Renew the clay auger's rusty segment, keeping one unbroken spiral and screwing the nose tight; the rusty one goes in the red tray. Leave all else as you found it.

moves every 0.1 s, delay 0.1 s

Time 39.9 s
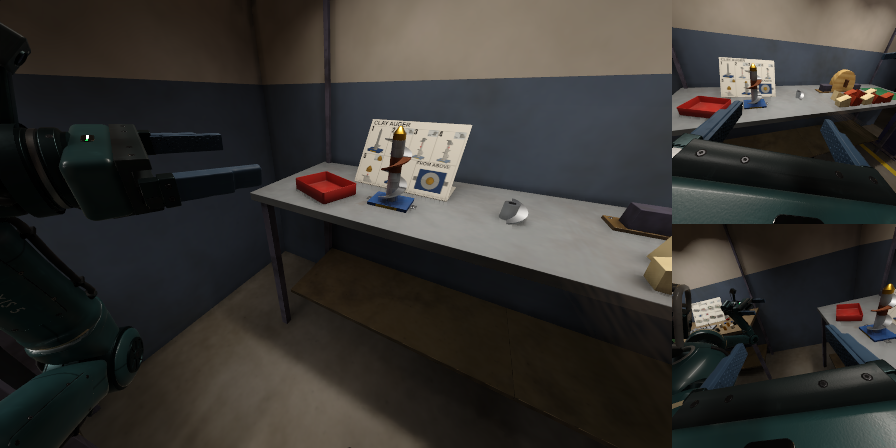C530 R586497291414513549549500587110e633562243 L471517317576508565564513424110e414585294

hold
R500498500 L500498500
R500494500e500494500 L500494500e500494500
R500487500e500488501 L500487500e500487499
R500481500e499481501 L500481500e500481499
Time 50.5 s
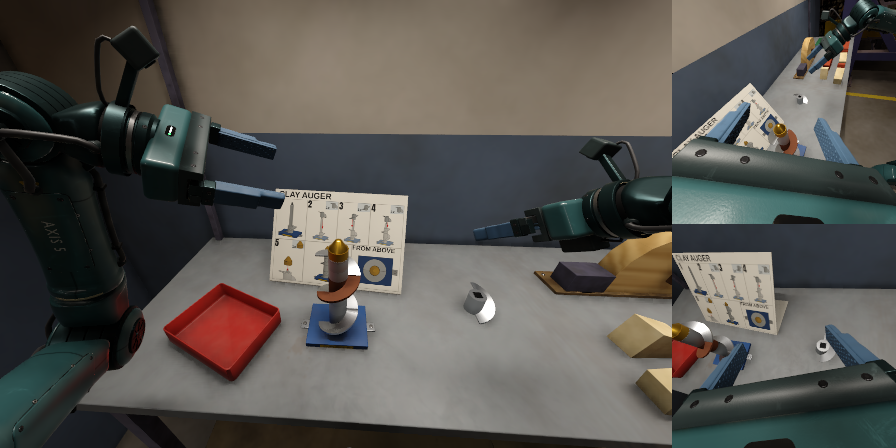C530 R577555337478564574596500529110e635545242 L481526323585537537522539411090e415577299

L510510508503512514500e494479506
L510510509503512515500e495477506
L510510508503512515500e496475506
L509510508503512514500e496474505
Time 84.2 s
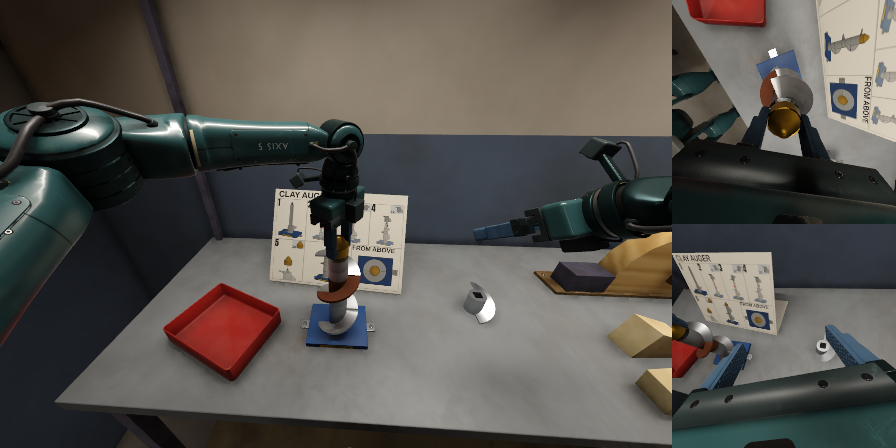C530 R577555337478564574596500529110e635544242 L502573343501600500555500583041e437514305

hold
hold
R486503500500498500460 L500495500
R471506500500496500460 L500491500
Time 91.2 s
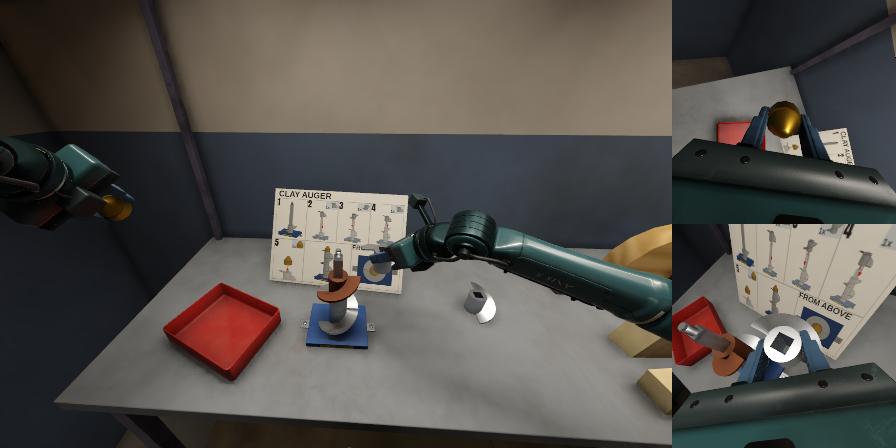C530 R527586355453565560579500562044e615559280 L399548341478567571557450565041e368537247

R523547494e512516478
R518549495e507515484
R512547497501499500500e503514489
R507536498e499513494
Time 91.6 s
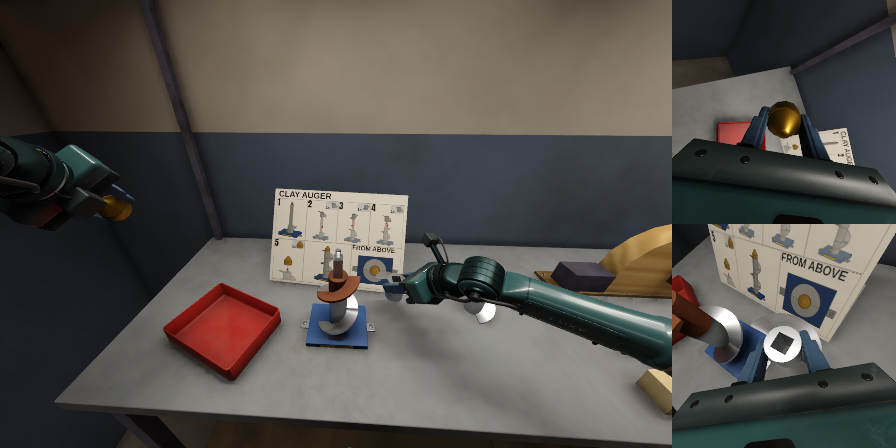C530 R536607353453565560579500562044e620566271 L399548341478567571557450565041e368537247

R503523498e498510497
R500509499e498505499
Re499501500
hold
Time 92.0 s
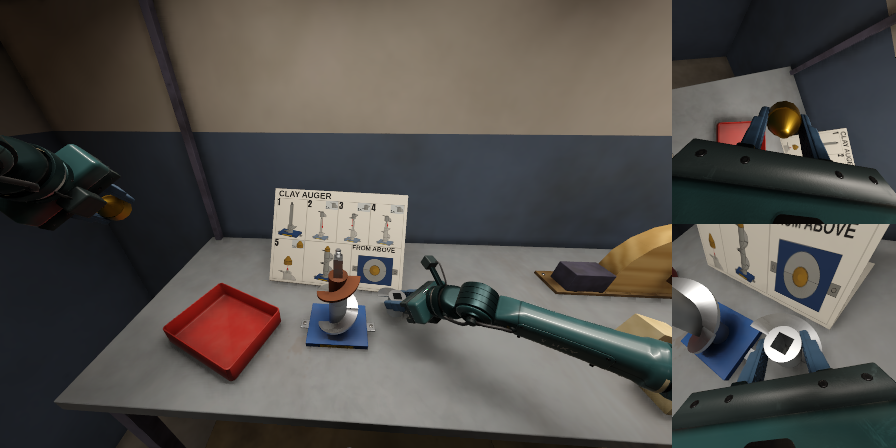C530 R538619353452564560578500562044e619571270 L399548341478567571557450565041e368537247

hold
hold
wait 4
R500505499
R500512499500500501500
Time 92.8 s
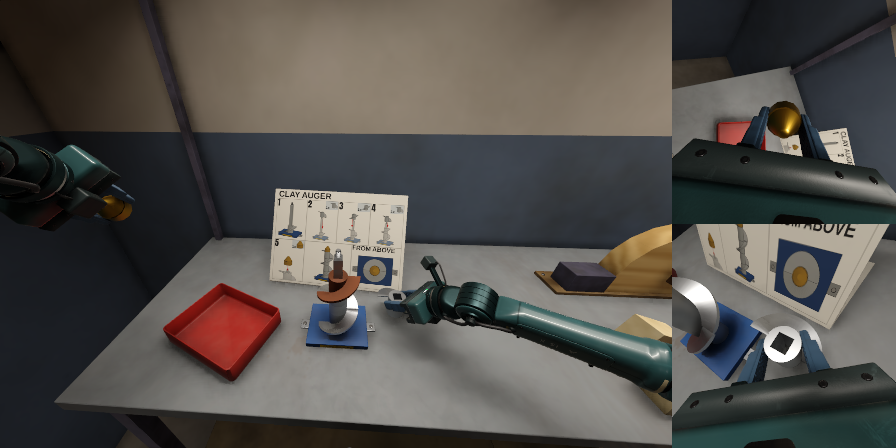C530 R538619353452564560578500562044e619571270 L399548341478567571557450565041e368537247

R500514498
R500510499
R500506499
R499505500500500500524
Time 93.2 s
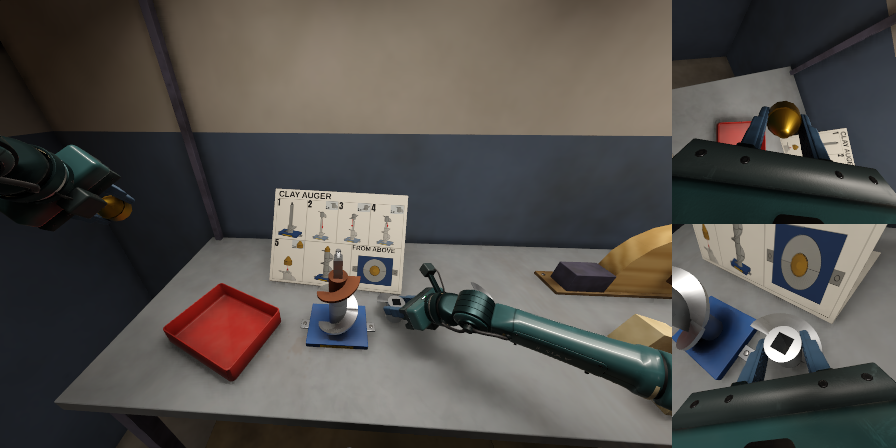C530 R538625353452564560578500562044e618573269 L399548341478567571557450565041e368537247

hold
hold
hold
hold
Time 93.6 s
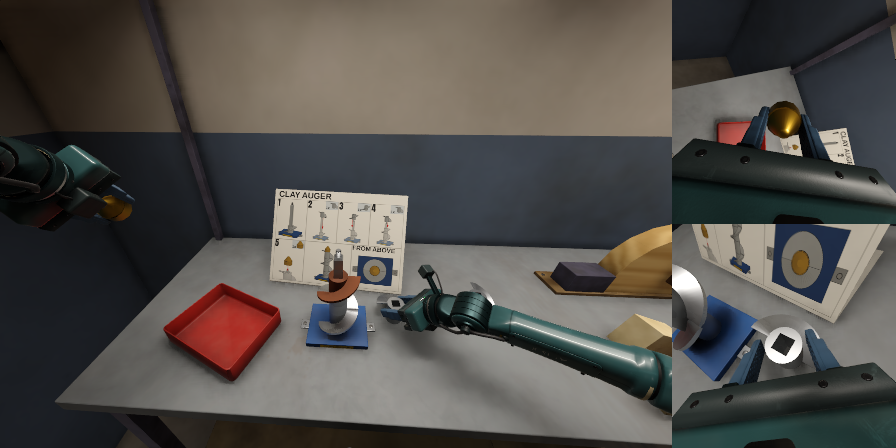C530 R538626353452564560578500562058e618574270 L399548341478567571557450565041e368537247

R501501499
hold
hold
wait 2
R505489494
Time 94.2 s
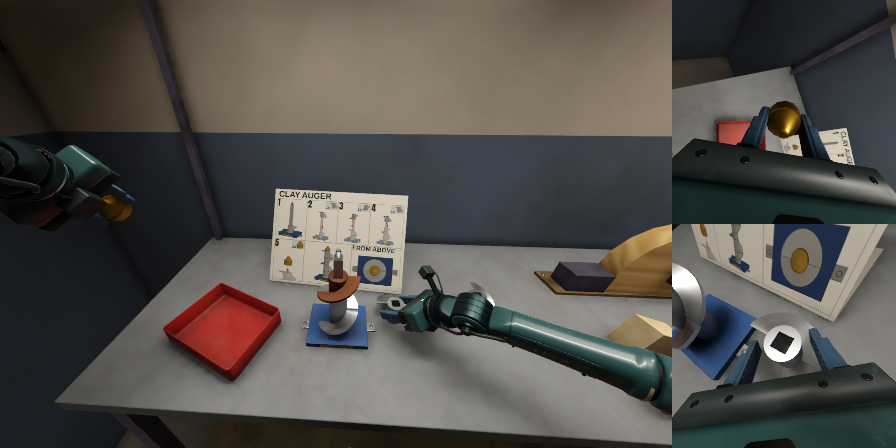C530 R538626353452564560578500562068e618574269 L399548341478567571557450565041e368537247

R510477487
R514466482e518477485
R513463481500499500500
R504459482500497500500
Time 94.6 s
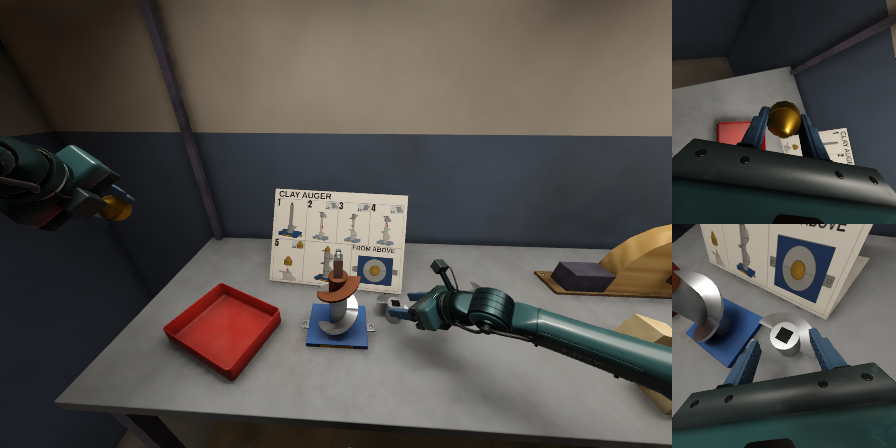C530 R542616347452564560578500562068e623569266 L399548341478567571557450565041e368537247

R491458484500495500500
R475459489500492500500
R462463494500490500500
R454465497500489500500
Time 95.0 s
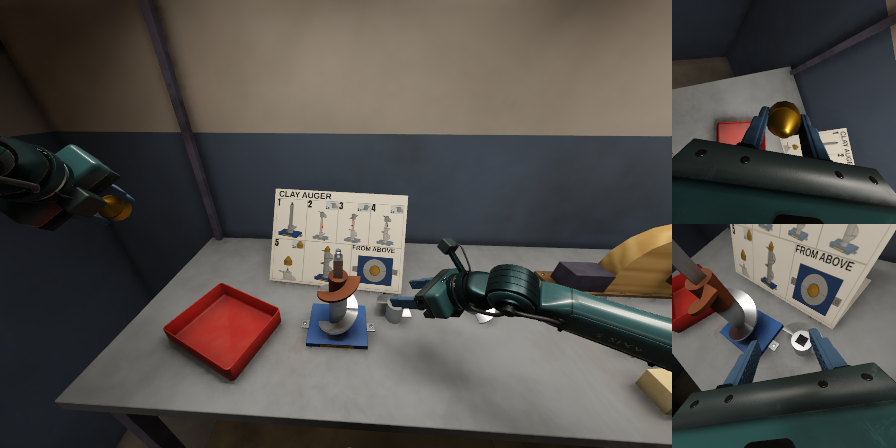C530 R537599342447564556573500569068e626561264 L399548341478567571557450565041e368537247

R452466497500488500500e479490535
R453467497500488500500
R456470497500489500500
R465480497500492500500
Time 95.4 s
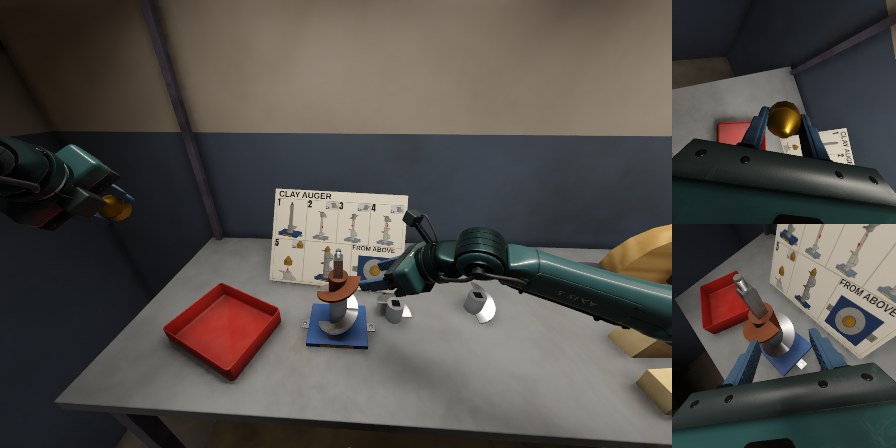C530 R517585340439564546560500580068e618558277 L399548341478567571557450565041e368537247

R475490498500494500500
R487497499
R496499500
hold
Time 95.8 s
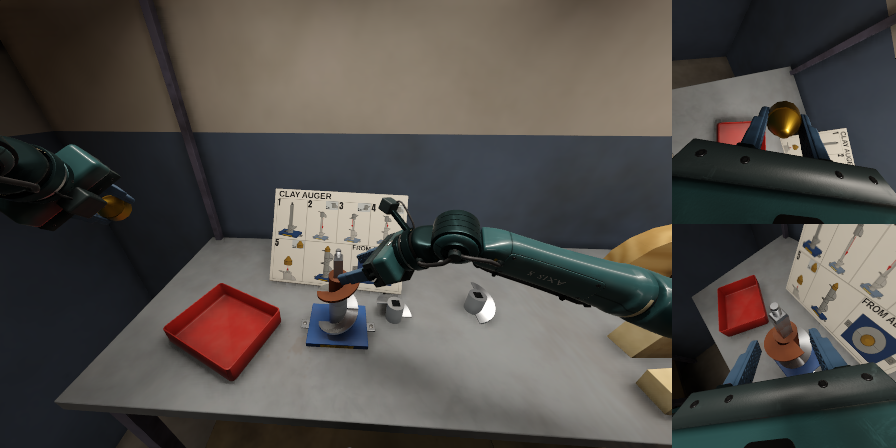C530 R508581340436565542554500584068e611557285 L399548341478567571557450565041e368537247

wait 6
R500501500
hold
hold
hold
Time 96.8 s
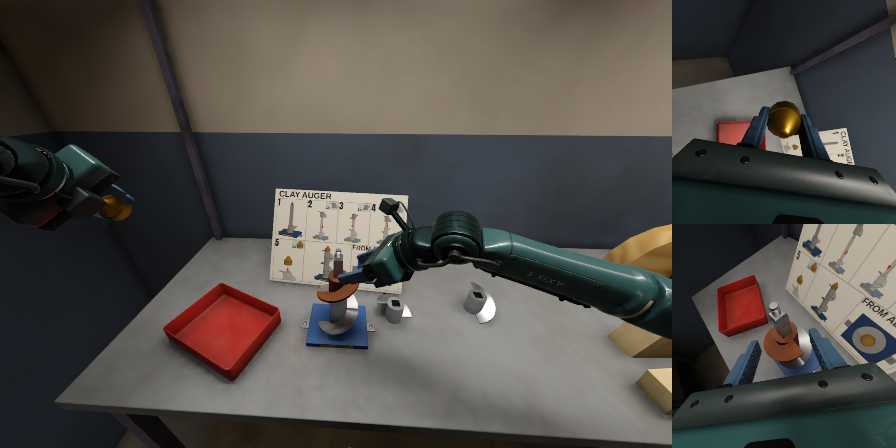C530 R508581340436564542555500584068e611557285 L399548341478567571557450565041e368537247

R496507503
R491515506
R486521508
R486521509501500501500
R487518508
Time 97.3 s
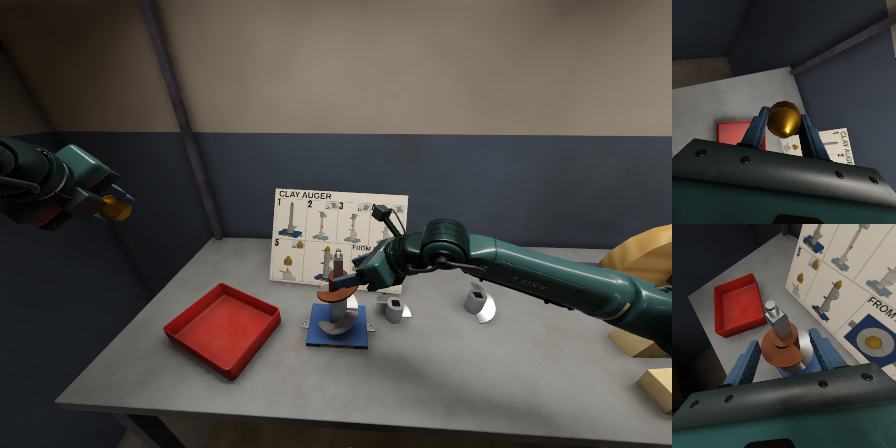C530 R505587342436565542554500584068e608560287 L399548341478567571557450565041e368537247

R490515506
R493511504
R495508503
R497504502
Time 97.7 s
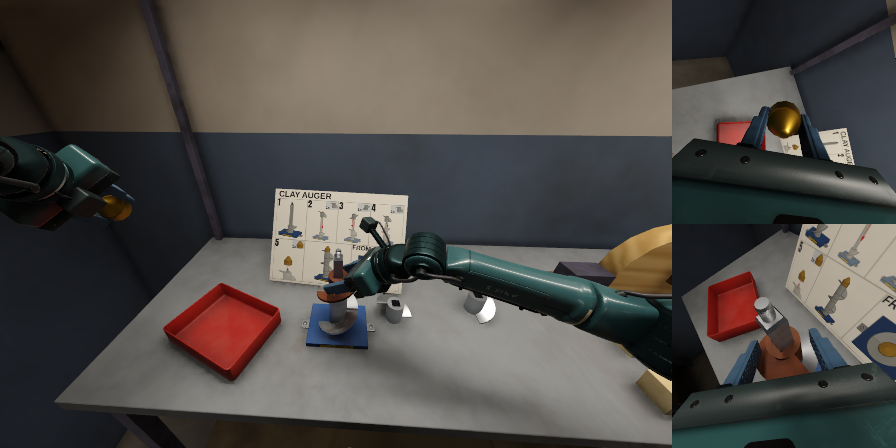C530 R500593345435564542554500584068e603564289 L399548341478567571557450565041e368537247

hold
R500500500
R501500500500500500463
hold
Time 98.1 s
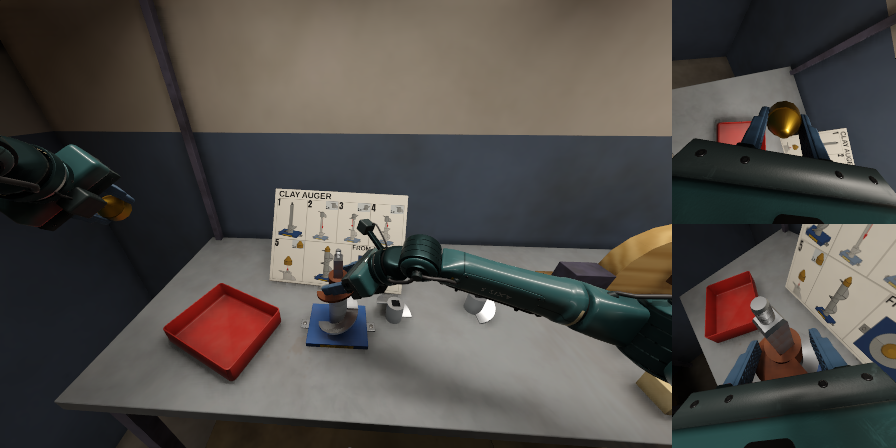C530 R499594345435564542554500584068e603565290 L399548341478567571557450565041e368537247

hold
hold
hold
hold
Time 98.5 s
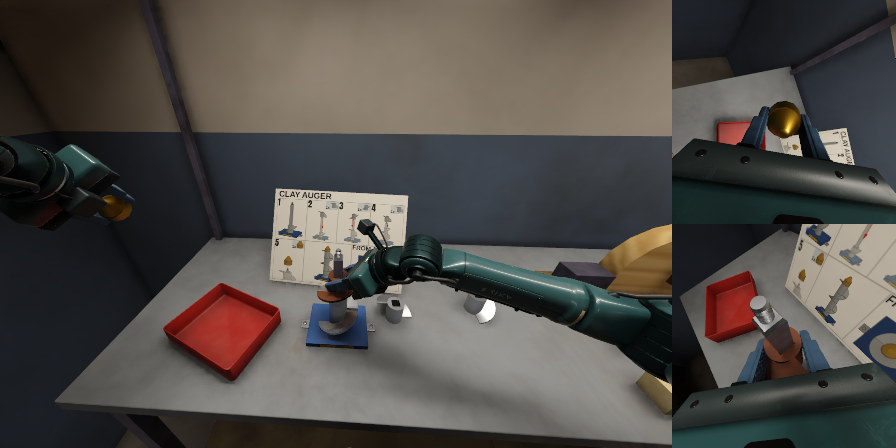C530 R499595345435564542554500584044e603565290 L399548341478567571557450565041e368537247

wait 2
R500488500
R500476500
R500462500e501479505
R500456500
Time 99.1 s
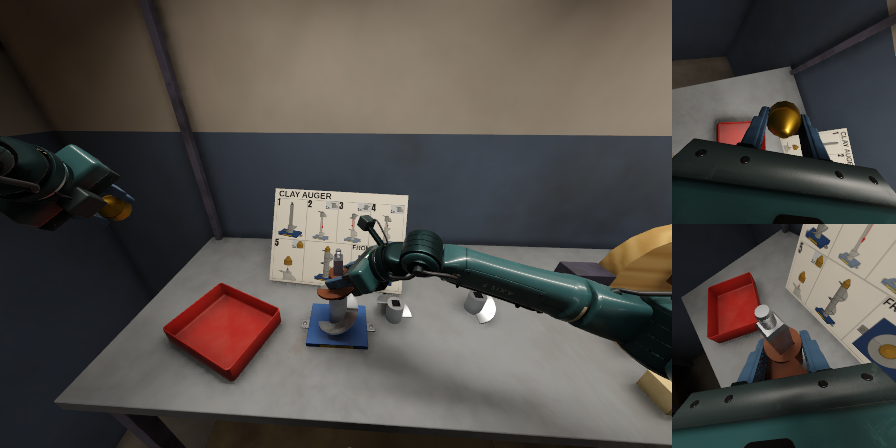C530 R499591345436564542554500584043e603563290 L399548341478567571557450565041e368537247

R500455500
R500456500
R501457500
R500457499
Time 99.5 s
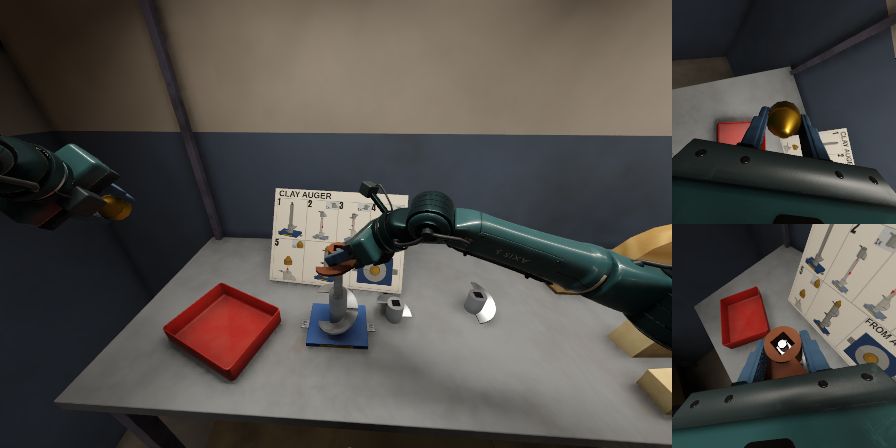C530 R499574345436564542555500584043e602553292 L399547341478567571557450565041e368537247

R500457499
R498459499
R490466499
R479479499500499500500
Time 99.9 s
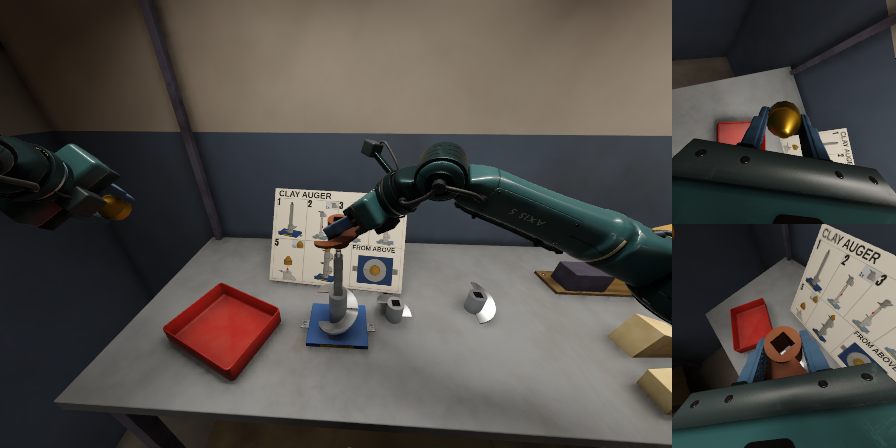C530 R499557345436564542555500584043e600545294 L399548341478567571557450565041e368537247

R466500498e474493514
R457520497e470501515
R453530497
R453532496500499501500
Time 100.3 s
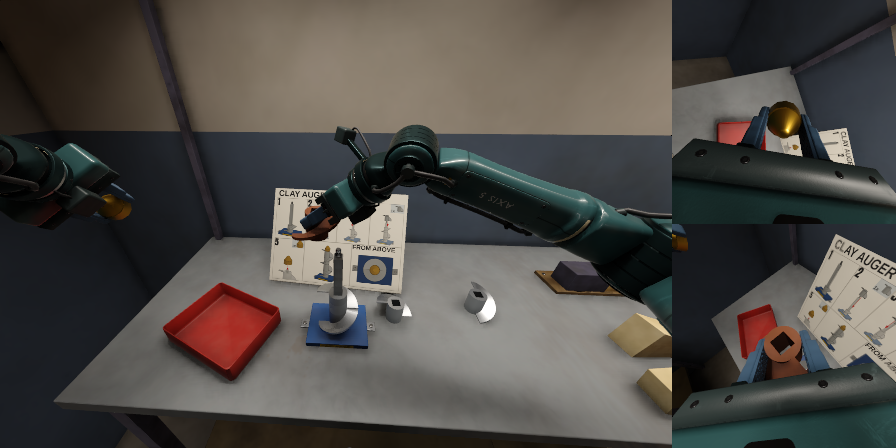C530 R486555345436564541554500584043e590542299 L399547341478567571557450565041e368536247

R453532496
R452532496
R452531497
R453532496500499500500
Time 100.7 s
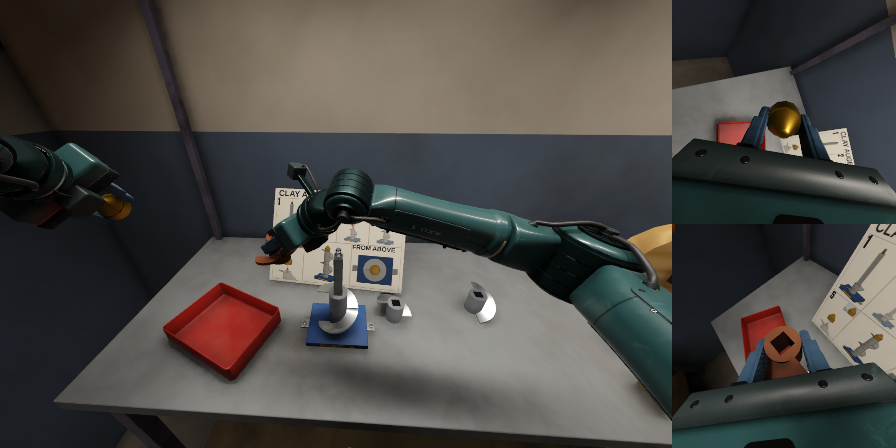C530 R466569344435564541553500585043e574548305 L399547341478567571557450565041e368536247

R453532496
R453532496
R453532496
R454533496499499501500
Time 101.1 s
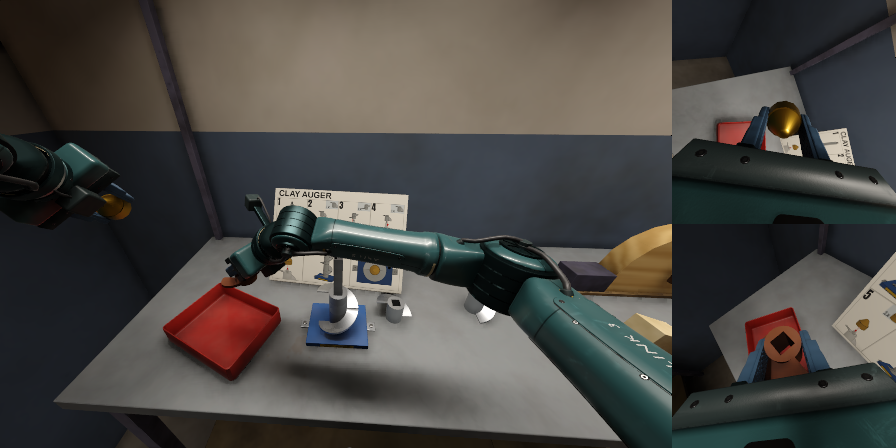C530 R446583342435564540552500585043e556554306 L399547341478567571557450565041e368536247

R462538497
R472543497
R485537498
R494526498
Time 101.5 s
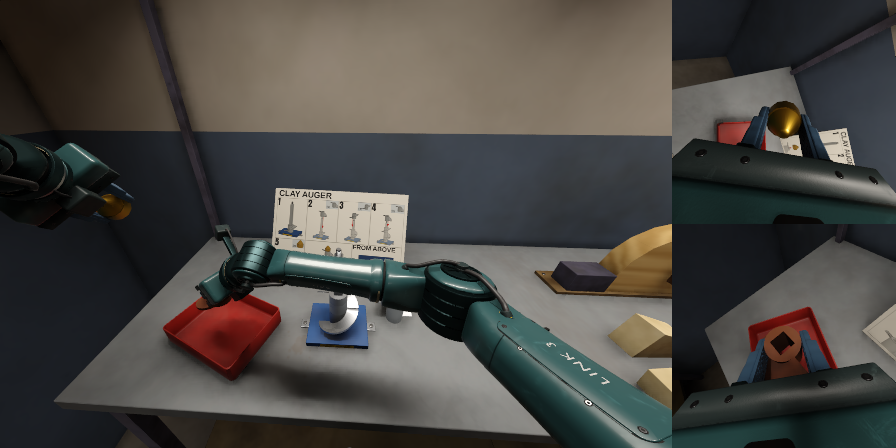C530 R430599342434565539552501586043e540563302 L399547341478567571557450565041e368536247

R500512499
R501504498e500499500
hold
hold
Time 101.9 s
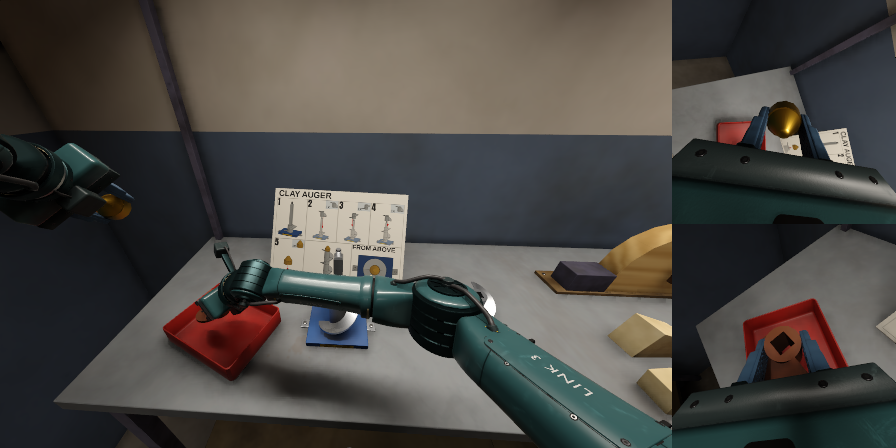C530 R428607341434564539552501586043e537566300 L399547341478567571557450565041e368537247

R501511499
R501523500
R501531500501501500500
R501530500
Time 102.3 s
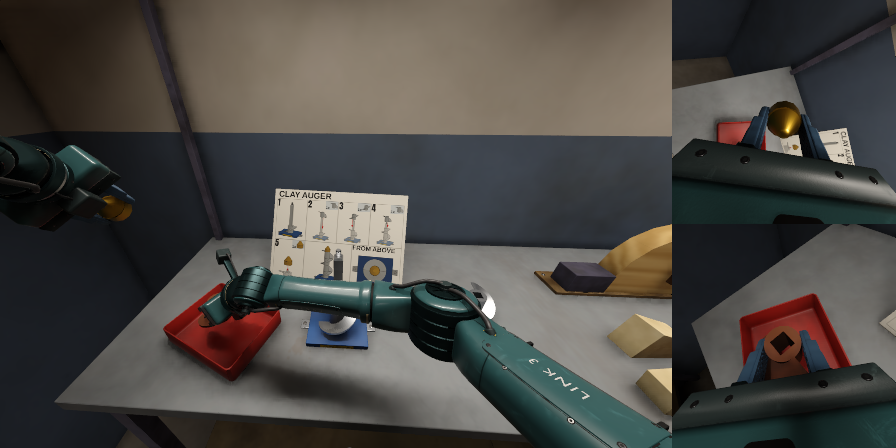C530 R429610341434565539551501586043e537569300 L399548341478567571557450565041e368537247

R501525499
R501517499
R501510499
R500508499500500500525
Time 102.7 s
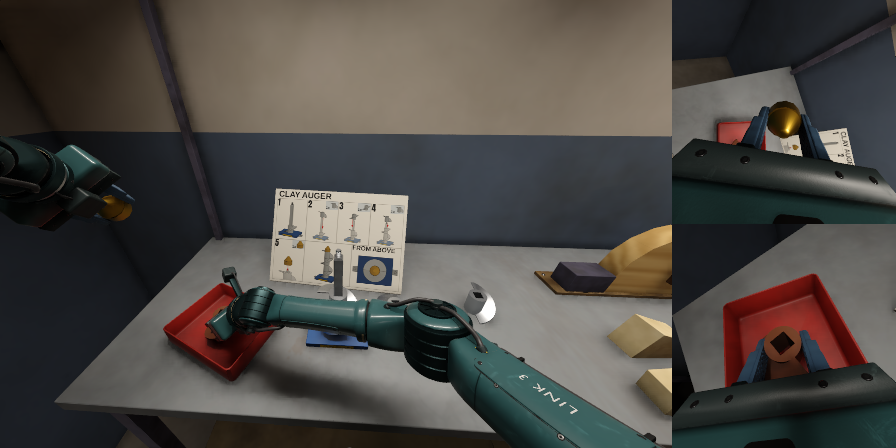C530 R429623341435564540552500585043e535574297 L399548341478567571557450565041e368537247

hold
R501503500
hold
hold
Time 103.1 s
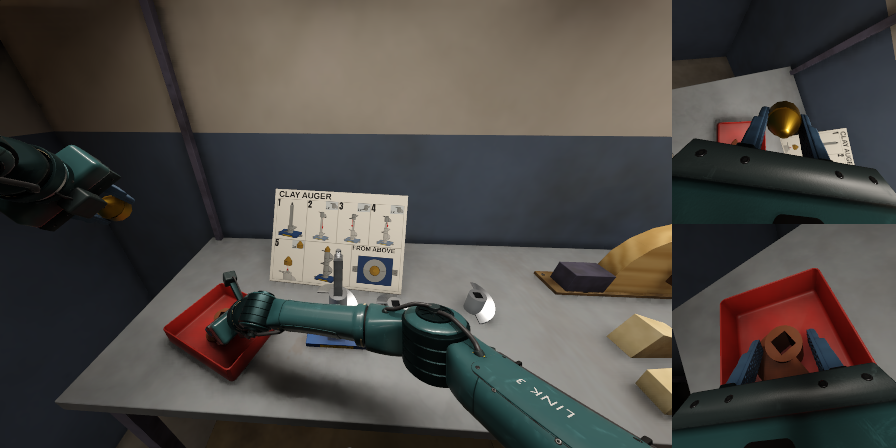C530 R428625341434564540552500585066e535575296 L399548341478567571557450565041e368537247

hold
hold
hold
R505487497
R510473493
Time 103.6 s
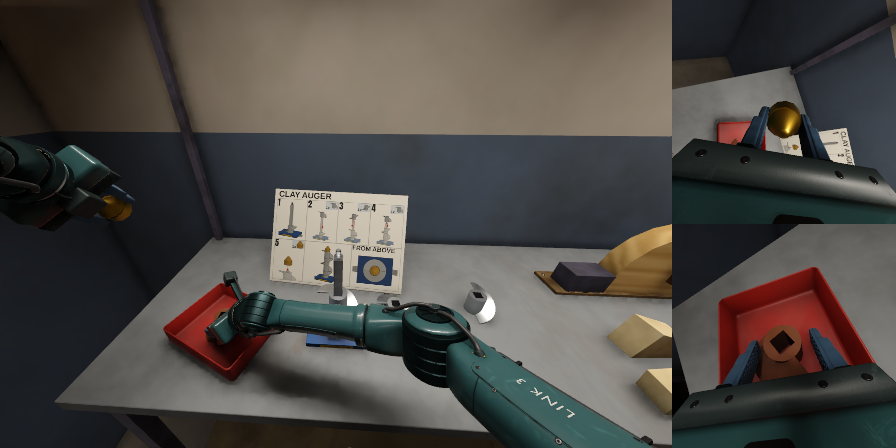C530 R429625341435564540552500585068e535576296 L399548341478567571557450565041e368537247

R515463491
R518460489500500500528e525481513
R524461487
R530465484500499500500
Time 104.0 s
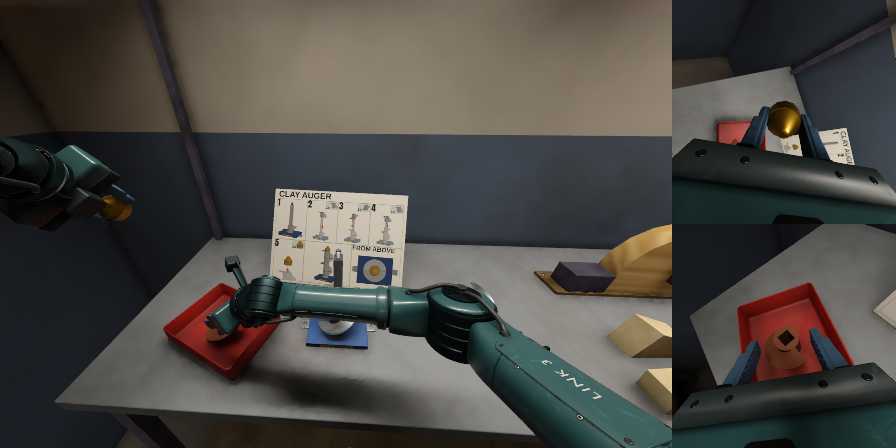C530 R435609337435564540552500585073e544570301 L399548341478567571557450565041e368537247

R540474481
R548482479
R552487478
R553489478e553495494
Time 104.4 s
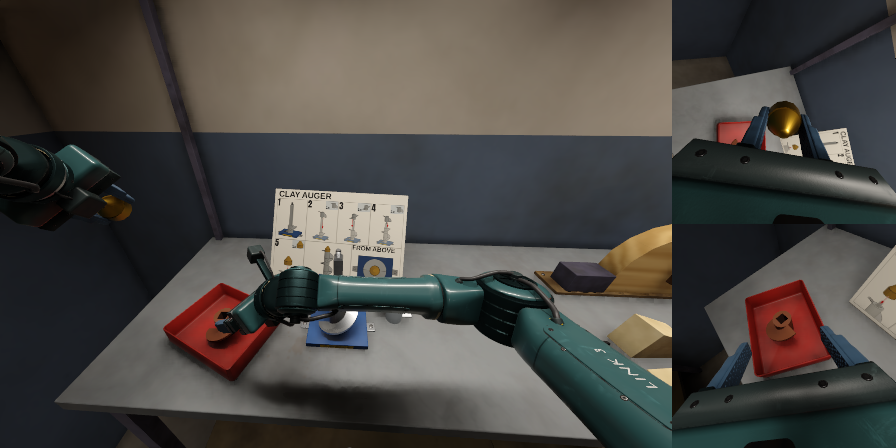C530 R450600331434564540552500585096e561566304 L399548341478567571557450565041e368537247

R554490479e552491491
R555492482e554492486
R556495488e554492481
R557498494e556491475
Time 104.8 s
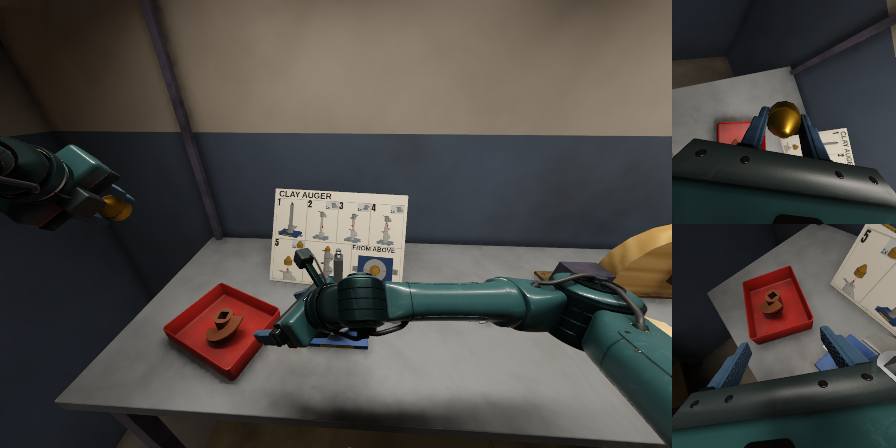C530 R472596322434564540552500585096e584564300 L399548341478567571557450565041e368537247

R558501500e554489470
R558503506e552489465
R557506512e547488463
R556508515e541488462
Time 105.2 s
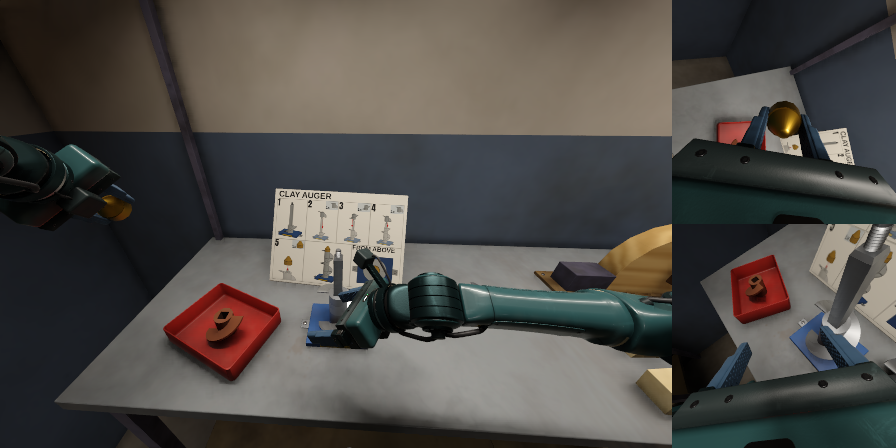C530 R499596323434564540552500586096e607560288 L399548341478567571557450565041e368537247

R555509518e534487464
R555508518e529486465
R555508518e523490467
R555508518e519493469
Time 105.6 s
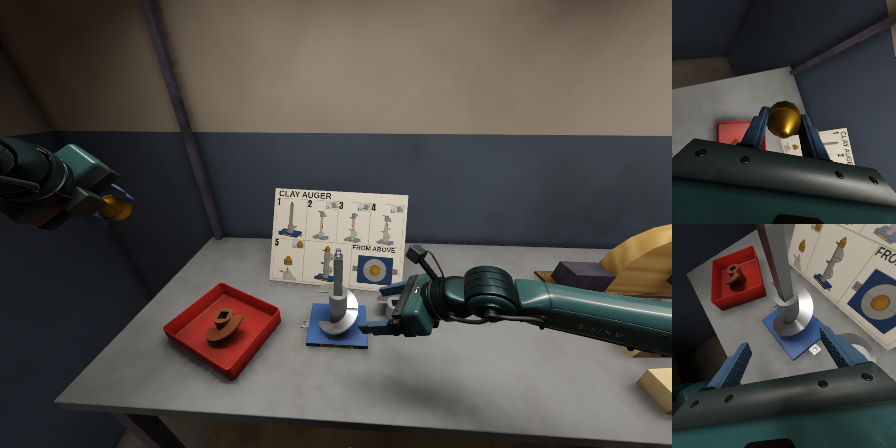C530 R522599330434564539552501586096e622554272 L399548341478567571557450565041e368537247

R554509518501500500500e515497472
R554509518e512500475
R554509518e509500480
R555509518e507502483
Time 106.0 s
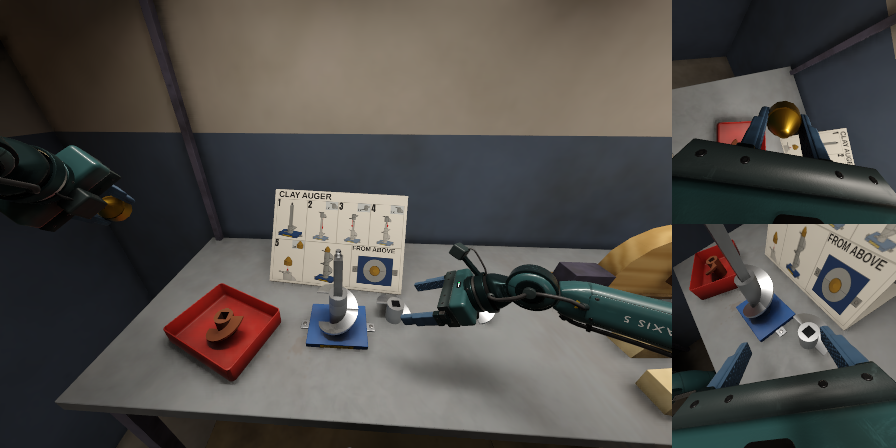C530 R545603337434564540552500585096e629553260 L399548341478567571557450565041e368537247

R555509518500500499500
R554508518
R554508518
R554509518
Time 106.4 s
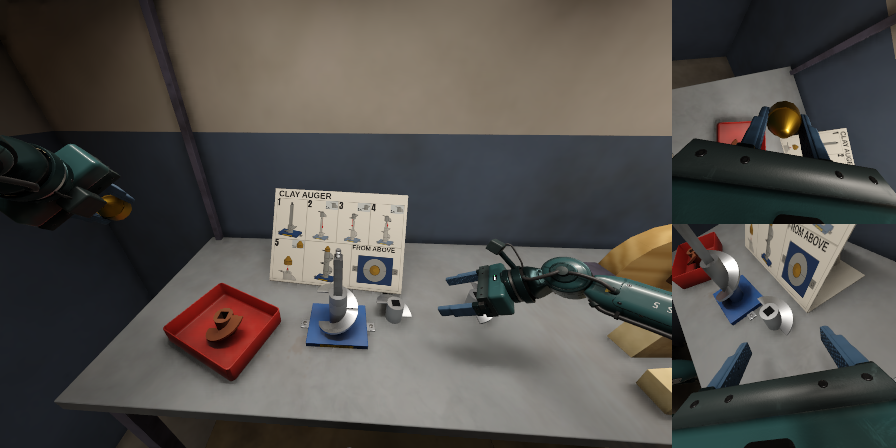C530 R568606345435564540552500585096e631554255 L399548341478567571557450565041e368537247

R555509518
R554509518
R553509517
R550508516
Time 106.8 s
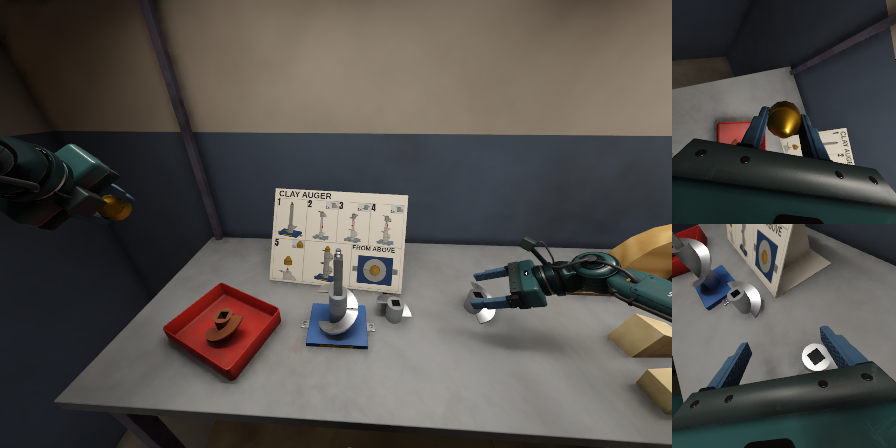C530 R591610353434564539552500586096e630557257 L399548341478567571557450565041e368537247

R540506513501501500500
R527505509
R514503505
hold
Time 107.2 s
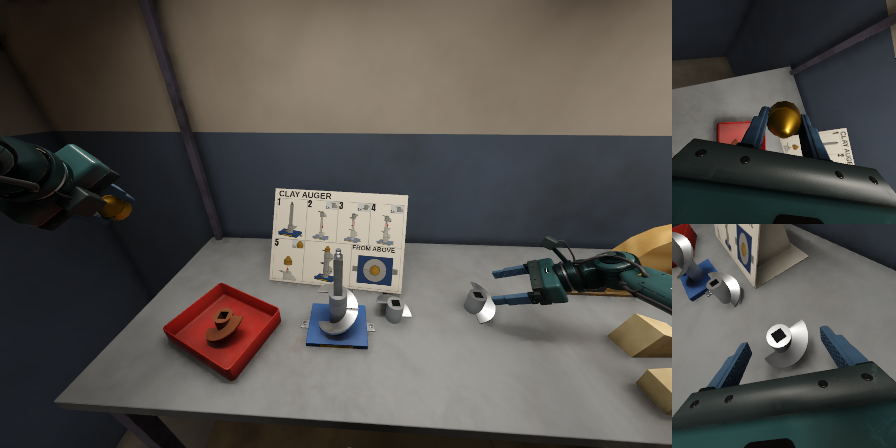C530 R605612357434564540552500585096e626560263 L399548341478567571557450565041e368537247

hold
hold
R495510504
R490521508499500500500
R486527510
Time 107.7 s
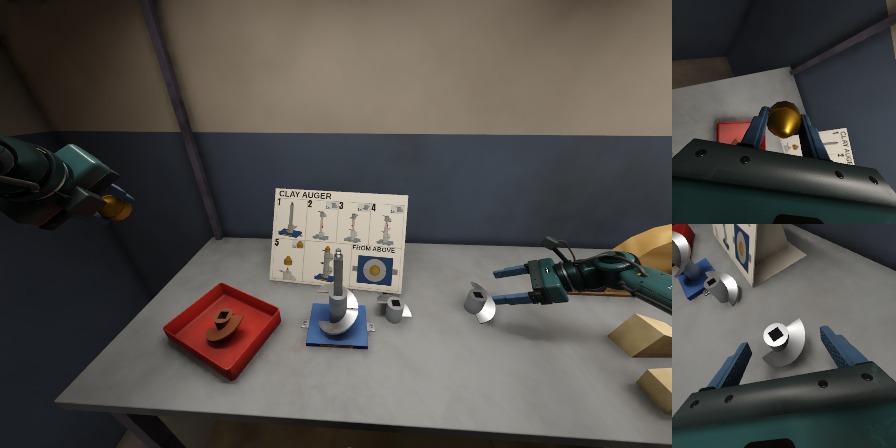C530 R605614358435564540552499585096e626561264 L399548341478567571557450565041e368537247

R487525510
R489519508500500499500
R492513505
R496506502
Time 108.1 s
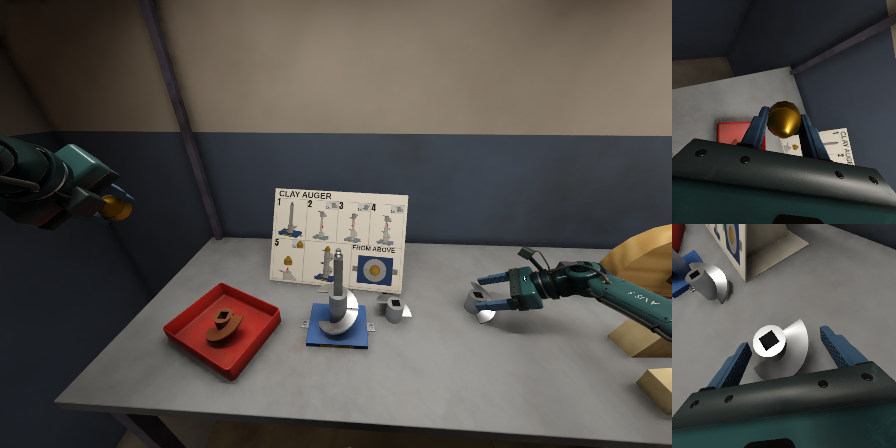C530 R600624362435564539552500585096e621566270 L399548341478567571557450565041e368537247

hold
R500500500
R500500500500500500462
hold
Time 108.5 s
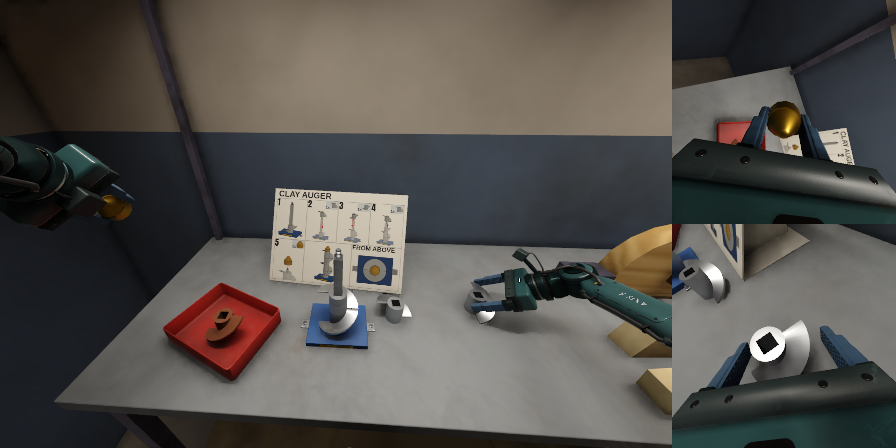C530 R599625363435565540552500585096e620567270 L399548341478567571557450565041e368537247

hold
hold
hold
R501500500
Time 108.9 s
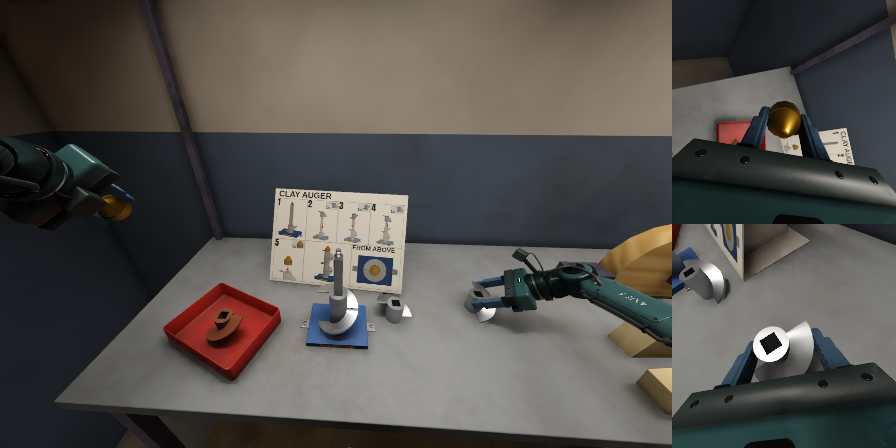C530 R599625363435565539552500586071e620567271 L399548341478567571557450565041e368537247

hold
hold
R501486500e504491498
R500471500e509481494
R494455500501503501500e514478487
